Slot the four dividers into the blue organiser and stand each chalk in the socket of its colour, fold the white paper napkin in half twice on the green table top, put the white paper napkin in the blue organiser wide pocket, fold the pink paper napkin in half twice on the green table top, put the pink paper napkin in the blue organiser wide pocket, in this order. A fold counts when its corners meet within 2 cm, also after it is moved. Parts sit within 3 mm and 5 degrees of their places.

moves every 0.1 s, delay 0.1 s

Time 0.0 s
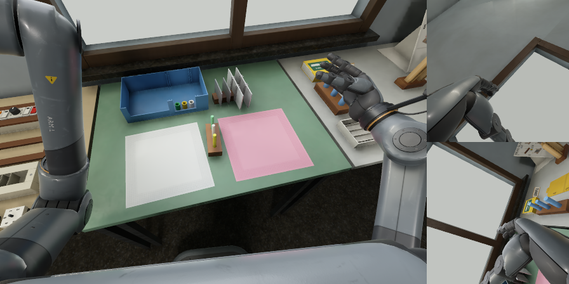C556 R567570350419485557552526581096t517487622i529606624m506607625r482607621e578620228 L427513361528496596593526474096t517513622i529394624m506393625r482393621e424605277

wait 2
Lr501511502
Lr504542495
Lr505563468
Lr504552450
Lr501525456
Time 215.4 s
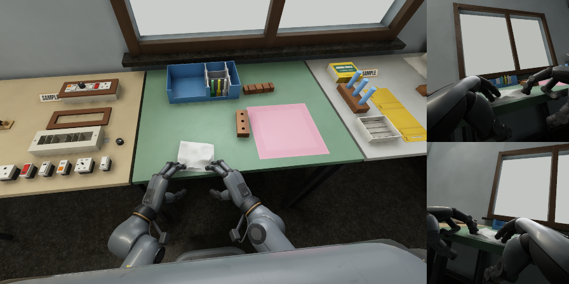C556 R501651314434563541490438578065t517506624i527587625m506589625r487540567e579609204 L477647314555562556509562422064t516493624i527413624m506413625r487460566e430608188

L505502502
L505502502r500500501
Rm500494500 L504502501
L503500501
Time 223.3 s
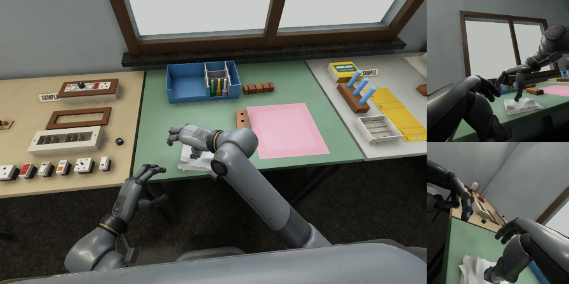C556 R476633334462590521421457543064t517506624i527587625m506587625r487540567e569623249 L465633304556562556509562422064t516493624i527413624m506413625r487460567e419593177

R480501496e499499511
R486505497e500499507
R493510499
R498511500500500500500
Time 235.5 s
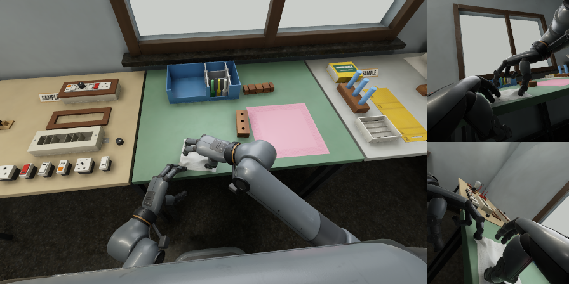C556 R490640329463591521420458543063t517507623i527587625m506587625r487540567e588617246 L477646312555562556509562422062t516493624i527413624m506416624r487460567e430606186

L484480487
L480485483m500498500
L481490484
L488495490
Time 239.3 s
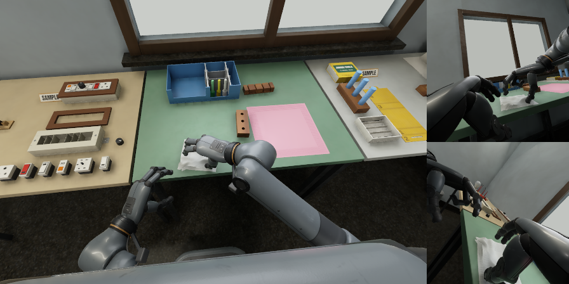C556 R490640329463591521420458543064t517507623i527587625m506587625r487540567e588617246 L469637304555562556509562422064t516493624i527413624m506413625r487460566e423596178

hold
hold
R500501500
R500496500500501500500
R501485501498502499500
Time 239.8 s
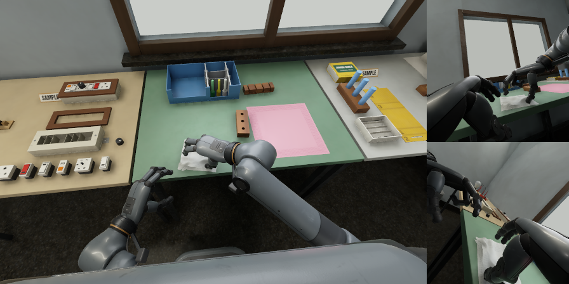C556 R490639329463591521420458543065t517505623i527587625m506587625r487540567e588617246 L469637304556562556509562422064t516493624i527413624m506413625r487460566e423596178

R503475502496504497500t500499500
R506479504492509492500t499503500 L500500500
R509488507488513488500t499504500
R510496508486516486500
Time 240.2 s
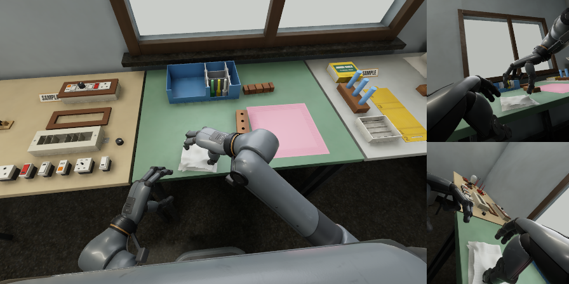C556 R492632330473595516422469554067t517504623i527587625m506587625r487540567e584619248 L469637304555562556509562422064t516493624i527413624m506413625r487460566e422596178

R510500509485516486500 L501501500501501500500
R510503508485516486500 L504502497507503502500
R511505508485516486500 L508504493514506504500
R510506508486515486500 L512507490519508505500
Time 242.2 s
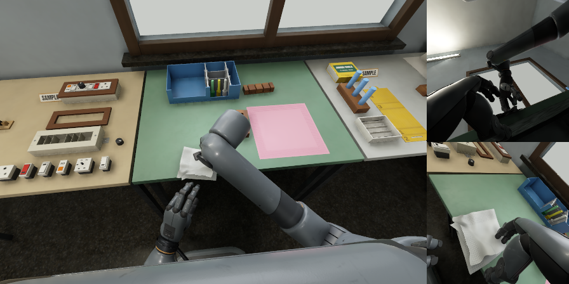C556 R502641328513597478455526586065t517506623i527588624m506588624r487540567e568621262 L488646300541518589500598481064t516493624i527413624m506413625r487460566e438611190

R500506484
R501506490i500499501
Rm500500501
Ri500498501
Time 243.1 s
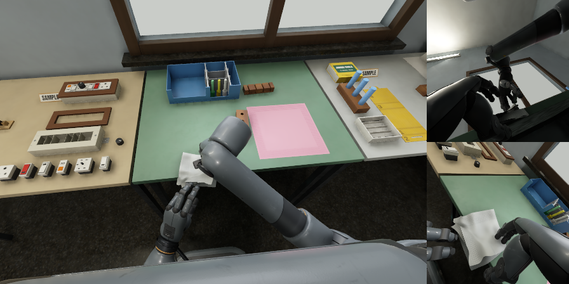C556 R502641324513597478454526585064t517506623i527586625m506586625r487540567e569622259 L488646300541518589500598481064t516493624i527413624m506413625r487460566e438611190

R499506521
R499505523i500503499m500505500
R499505522i501506499m500507500
R499505519i501507500 L499499501498500500500
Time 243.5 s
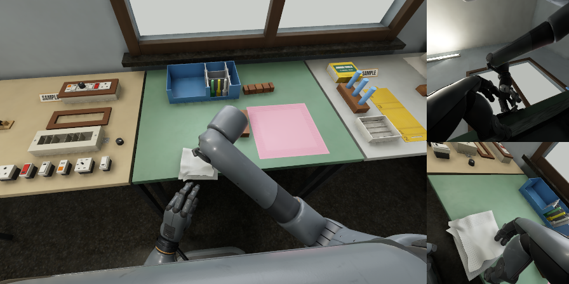C556 R501641332514596476454527584059t517506623i527582624m506582624r487540567e567621265 L488646300541518589500598481064t516493624i527413624m506413625r487460566e438611190

R499504512i501508500m500508501 L493495500493500499500
R500503505m500508501 L485490499486500497500
R500493501499499500500i501508500m500508501 L479486498480500496500
R499483500501498501500m500508501 L475483500476501495500
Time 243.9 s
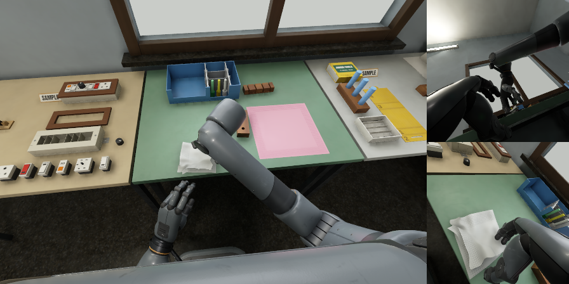C556 R501641336514596476454528584063t517506623i527586624m506586624r487540567e565620268 L483643300542529586502594467064t516493624i527413624m506413625r487460566e437607185

R495478498506494506500i500502500m500503500 L474484504475502494500
R491479495511489510500i500497501m500497500 L475488507477503493500
R489486494513486513500m500495499 L479492509480503494500
R488493494514486514500i500497500m500496500 L482495511483503494500
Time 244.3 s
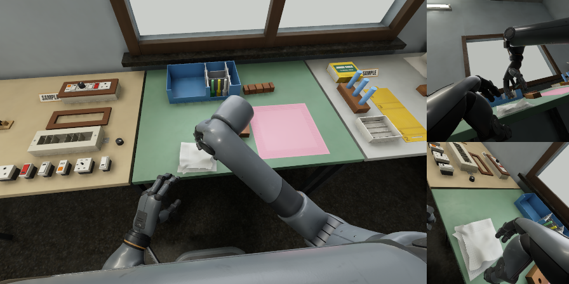C556 R498633335506599488442513580067t517506623i527589625m506590625r487540567e567620267 L473638301549553569508576436064t516493624i527413624m506413625r487460566e430597176

R488497494514486514500 L486497511486503495500
R488498494514485514500 L490499509490503497500
R489499495513486514500 L495500505495501498500
R490499495513487514500
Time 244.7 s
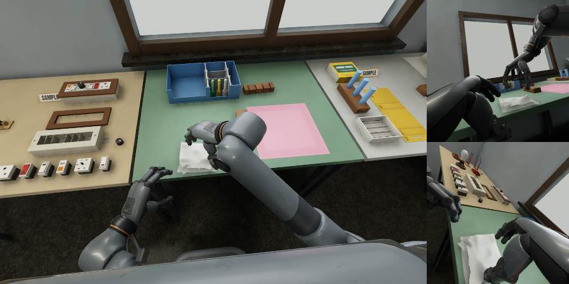C556 R492631333486599508426484565064t517506623i527587624m506587625r487540567e575621257 L468637304556561556509563423064t516493624i527413624m506413625r487460566e422596178

R491499496511489512500e513499484
R492500497510490510500e511498489 L500500499500500501500
R494500498508492508500
R495500498505494506500
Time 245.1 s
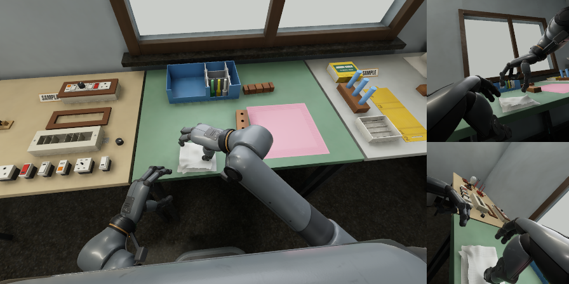C556 R487631332468593519421462548064t517506623i527587624m506587625r487540567e581620251 L468637304556562556509562422064t516493624i527413624m506413625r487460566e422596179

R497500499503497503500
R499501499501499501500
hold
hold
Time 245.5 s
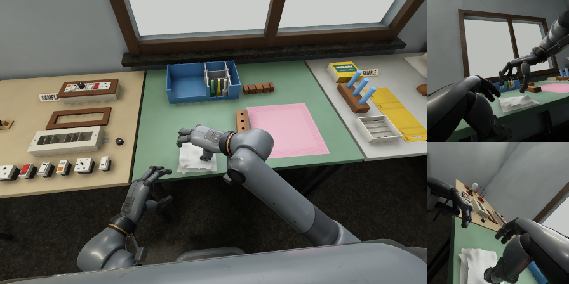C556 R486631331463590521421457544064t517506623i527587624m506587625r487540567e584619250 L468637304555562556509562422064t516493624i527413624m506413625r487460566e422596179

hold
hold
R498506499 L502503510495501498500
R495512497 L504507520490502496500
R494514497 L505510525488502495500
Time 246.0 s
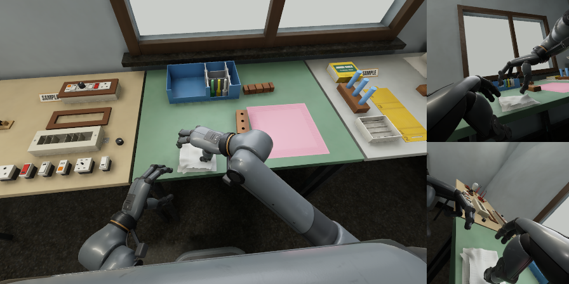C556 R486632331463591521421458544064t517506623i527587624m506587625r487540567e583619250 L469638307557563552510558419064t516493624i527413624m506413625r487460566e421598180

R495512498 L506510523489502496500
R498511499 L508509515492501497500
R500511499 L510507508
R501509499 L507504503499500500500
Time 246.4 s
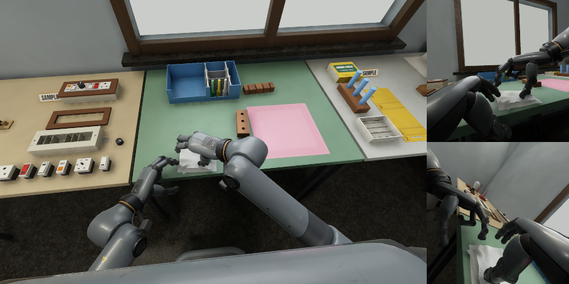C556 R484638330463591521421458544064t517506623i527587624m506587625r487540567e582619248 L472643315562566542511546412064t516493624i527413624m506413625r487460566e420605189

R501508500
R500505501
R500505500 L501500500
L503500501
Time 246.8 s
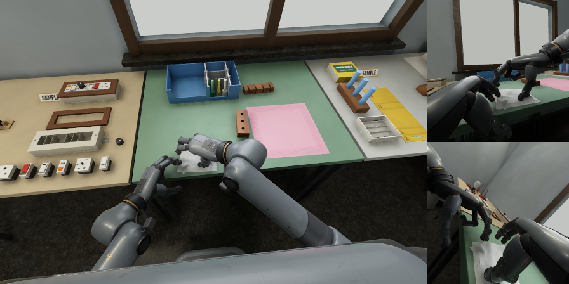C556 R484640330463591521421458544063t517507623i527587624m506587625r487540567e583619248 L473643315562567542510546412064t516493624i527413624m506413625r487460566e422607191

L505500501
Rt500498501 L507500500
L507500500
Rt500497501 L507500500
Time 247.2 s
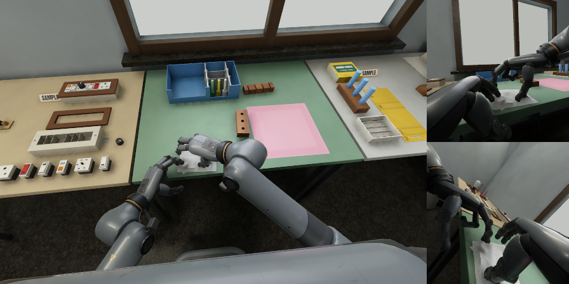C556 R484640330464591521420458544063t517508624i527587624m506587625r487540567e582619248 L475643315562567542510546412064t516493624i527413624m506413625r487460566e424608191

R499505501 L507501500
Rt500496500 L507501500
L506500501
L504500501
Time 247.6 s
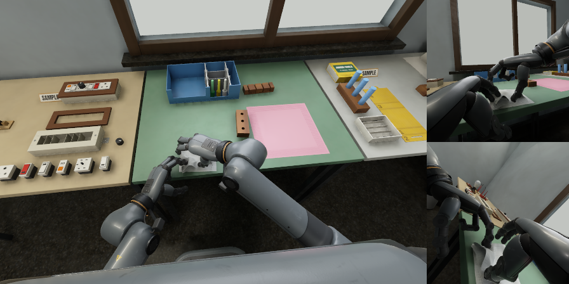C556 R484640330464591521420458544063t517508624i527587624m506587625r487540567e582620248 L478643315562567542510546412064t516493624i527413624m506413625r487460566e427609190

Rt500496499
hold
hold
Rt500496500 L495498500
L490496499
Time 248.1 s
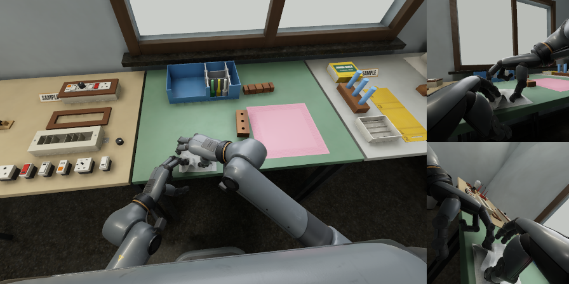C556 R484640330464591521420458544063t517507623i527587624m506587625r487540567e582620248 L479643315562567542510546412064t516493624i527413624m506413625r487460566e428609190

Rt501495500 L486494497
L483491494
R500501501 L482488486505499502500
R500497501 L484488478510498504500
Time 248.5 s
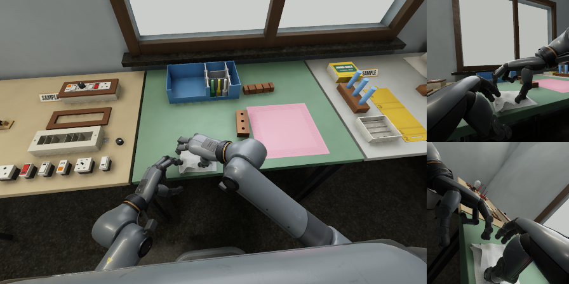C556 R484640330464591521420458544064t517507623i527587624m506587625r487540567e582620248 L474640314562566542510546412064t516493624i527413624m506413625r487460566e423606188

R502489502 L489493477513498505500
R504482503t500497500 L496498480512498504500
R505480504t499502500 L500501488508499503500
R504483504t499503500
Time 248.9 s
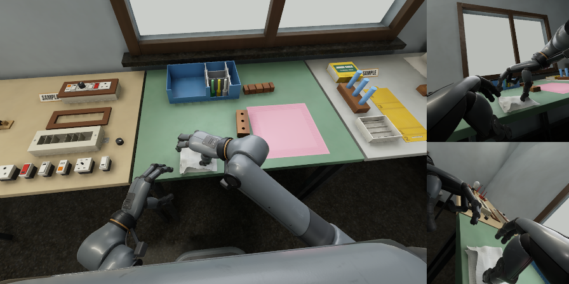C556 R485635331463591521421458544068t518503623i527587624m506587625r487540567e583619250 L469637305556562554510560421064t516493624i527413624m506413625r487460566e422597179

R503490502t499504500
R501496501t500502500
hold
hold
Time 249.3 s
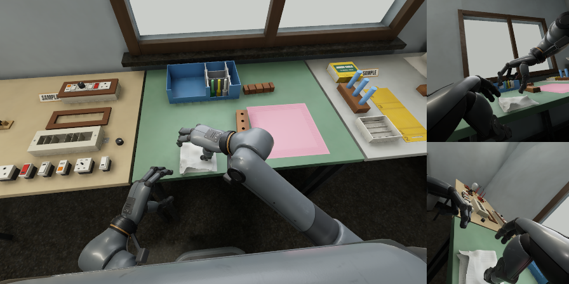C556 R486631332463591521421458544065t517506623i527587624m506587625r487540567e584619251 L469637304556562556509562422064t516493624i527413624m506413625r487460566e422596178

R503501501496504497500
R507501502492508493500
R509501503489512490500
R511502503487514487500 L501500500501500500500
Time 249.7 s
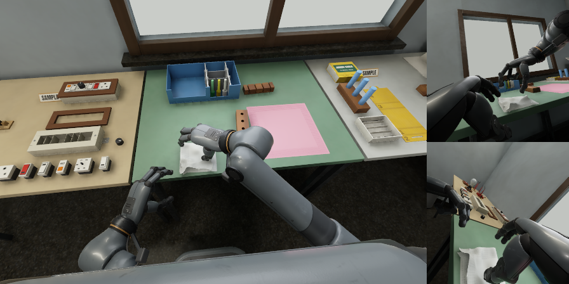C556 R488631332469593518421464550065t517506623i527587624m506587625r487540567e582619251 L469637304556562556509562422064t516493624i527413624m506413625r487460566e422596178

R511502503486514486500e478505513 L505502497507503502500
R512502504486515486500 L510504494513506504500
R512503504486515486500 L515506491519507505500
R512503504487515487500 L518508490523505505500
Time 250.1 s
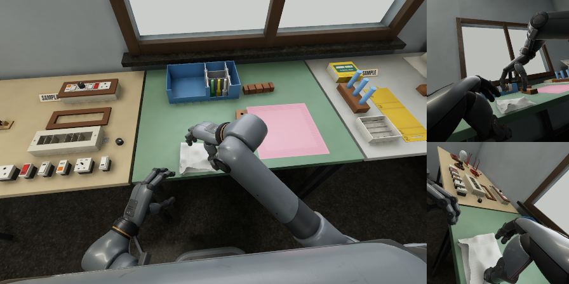C556 R493632333490599503430491571065t517506623i527587624m506587625r487540567e573621256 L471638303556558559504570428064t516493624i527413624m506413625r487460566e419596180

R512504504487514488500 L522510490525501505500
R511506503488512488500 L524510491525496504500
R509509503490510490500 L526511495522491503500
R507512502492508492500e498496513 L527513499518488502500
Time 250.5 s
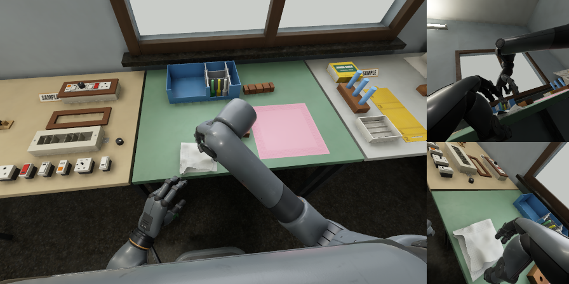C556 R499634334507599484447517583065t517506623i527587624m506587625r487540567e566621264 L480641299553538576497590457064t516493624i527413624m506413625r487460566e424602184

R505514501495506495500e506496511 L525512502514487501500
R503514501498503497500e509497506 L521510503511488500500
R501512501499501499500 L512506502506493500500
R499508500
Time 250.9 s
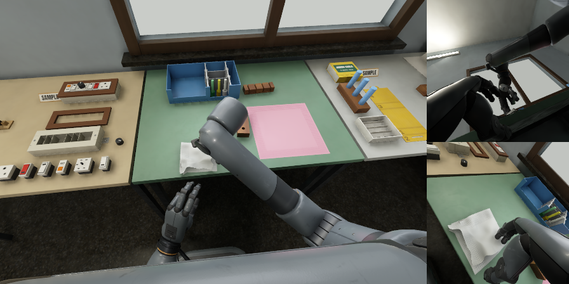C556 R502639334513596475457528586065t517506623i527587624m506587625r487540567e567619269 L489645300536519591501598479064t516493624i527413624m506413625r487460566e440610188

R499506499
R500506498 L499500500
R500505492
R501505486
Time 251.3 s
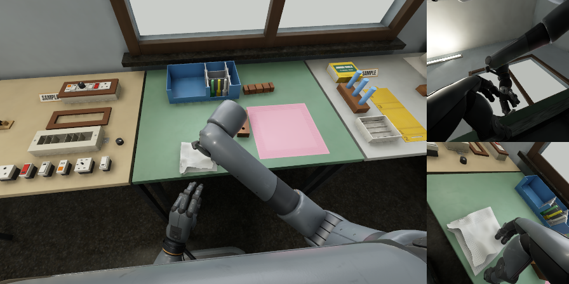C556 R502641335513596476458527586064t517506623i527586624m506586624r487540567e567619268 L490645301535518592501598481064t516493624i527413624m506413625r487460566e442611189

R501505481498501499500i500501501m500501500
R501505479
R501505479498501499500
R502506480i500499500
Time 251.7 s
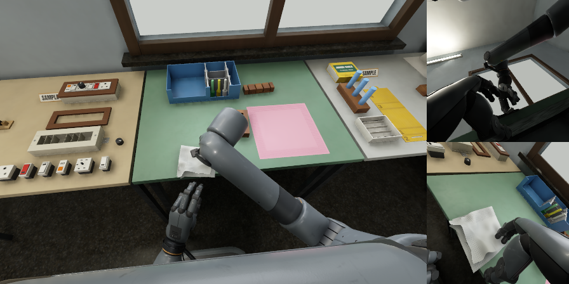C556 R502641329512596477459526587065t517506623i527588625m506587624r487540567e569621264 L490645301535518592501598480064t516493624i527413624m506413625r487460566e442611189

R502506481i500497500
R502506484
R501505490
R501505495498500499500i500497500
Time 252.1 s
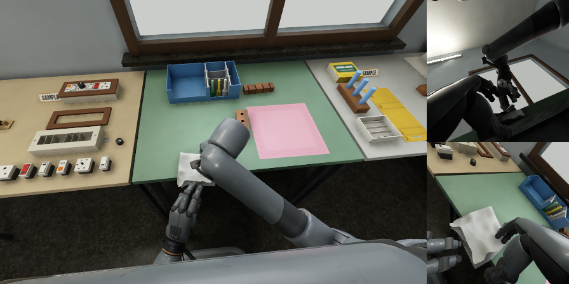C556 R502641322512597477459526588065t517506623i527589625m506587624r487540567e571621259 L490645301535518592501598480064t516493624i527413624m506413625r487460566e442611189

hold
Ri500496501
Rm500500501
L500500503t500498500i500504501m500503500
R501502498 L501500514t500492500i499510501m500508500
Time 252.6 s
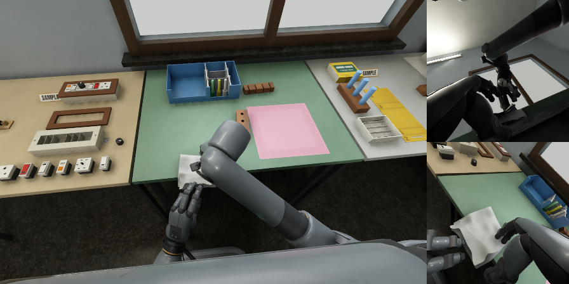C556 R502641321512597477459526588065t517506623i527587625m506587624r487540567e571621258 L490645301535518592501598480064t516493624i527413624m506413625r487460566e442611189

R501496499 L502501526t500489500i499513500m500512500
R502483500i500498500 L502500528t500489500i499511500m500512500e499511520
R504470503500499501500i500500499 L502500523t500490500i499512500m500512500e494509518
R511466510505496504500i500502499m500500499 L501500512t500491500i499512500m500512500e494505510
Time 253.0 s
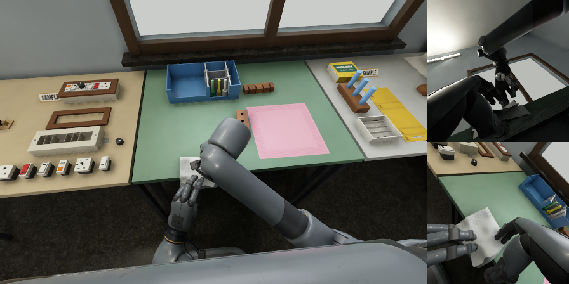C556 R503638320512596476460527587063t517506623i527585625m506587625r487540567e570621259 L491646309535518592501598481043t516484624i526425625m506424625r487460566e442614195

R521468517509492506500 L500499504t500490500i499513500m500513500
R527473522512491508500 L500498500t500490500i499507500m500511500
R529479524513490509500 Lt500489500i499506500m500506500
R528483524513490509500 L500499500t501498499i500504499m500502499
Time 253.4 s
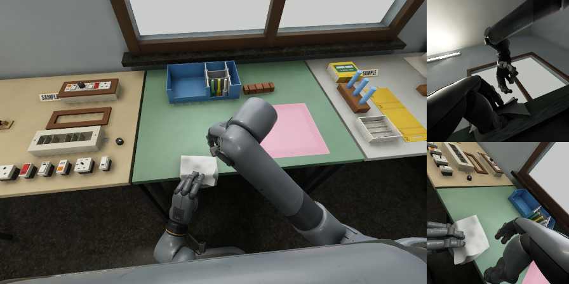C556 R510624328506599488450514585064t517506623i527586624m506587624r487540567e575620261 L491645312535518592501598480017t516473624i525439625m506439625r487460566e441616197

R528482524512490509500 L500498500t501497499i499506499m500503499r500500498
R528482523512491508500 Lt501498499i499506499m500504499r500500497
R527484522512491508500 L500499500
R524486520511492508500 L500498500r500500497
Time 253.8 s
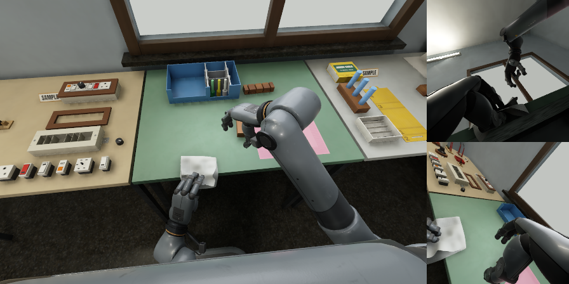C556 R521617339493600505437491577064t517506623i527586624m506587624r487540567e584618256 L491645312535518592501598480007t517467623i524445624m506443624r487460565e441616197

R521488518509493507500 Lm500501500r500499498
R517490514507495505500 Lt500499500m500501500r500499498
R512493510506497504500 Li500501500
R506496505503498502500 Lt500498500m500501500
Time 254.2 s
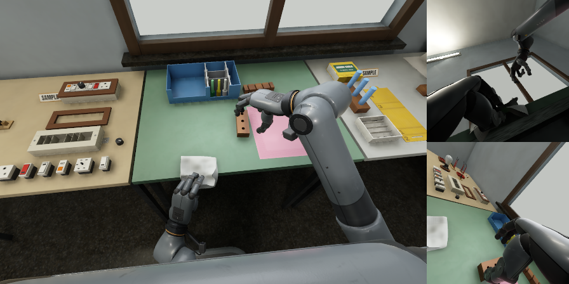C556 R530611347481597518431474568064t517506623i527586624m506587624r487540567e588616254 L491644312535518592501598480003t518466623i524447624m506445624r487459562e441615197

R502499502 Lm500501500
R500500500500500500500 Lt500499500
Lm500501500r500500501
Lt499500500
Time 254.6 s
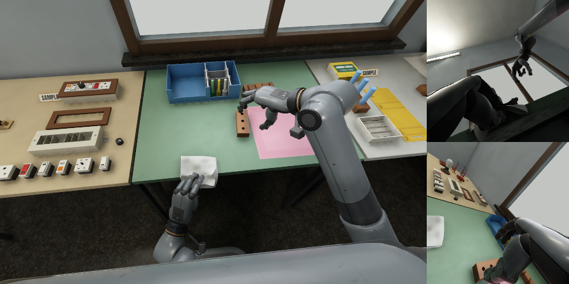C556 R532610348479596520430471565064t517506623i527586624m506587624r487540567e589616253 L491644312535518592501598480002t518465623i524447624m506446624r487459561e441615197

Lt499501500r500500502
hold
Lr500501502
hold
